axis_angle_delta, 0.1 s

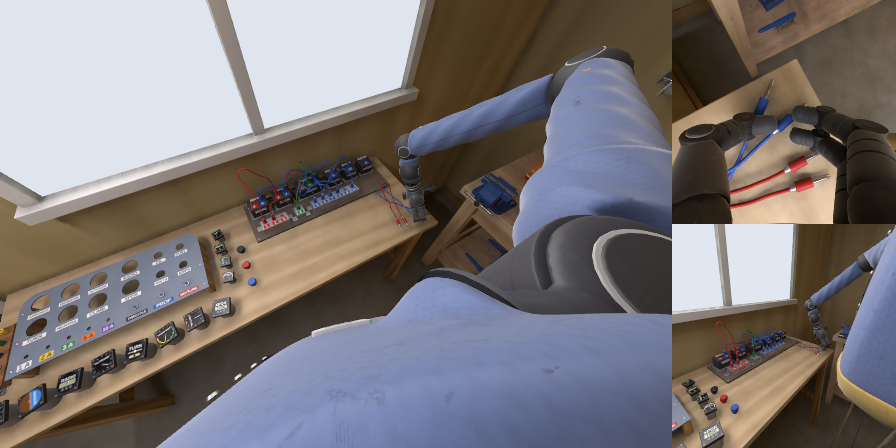R 522 -627 27, -27 -30 -92, -88 47 10, 15, tips 0 -20 158, 15 18 160, -15 18 160. Base. Head -24 57. Camera 120 -38 872, 50 -22 -84, -40 -92 0

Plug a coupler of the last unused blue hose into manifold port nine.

position: 0.1 0.0 -0.3; rotation: -0.20 -0.49 -0.85 1.8; gripper: 1.6; thumb: 0.0 -0.1 0.0; index: 0.0 0.0 0.0; middle: 0.0 0.0 0.0
base: 0.0 0.0 0.0
head: 0.1 0.0
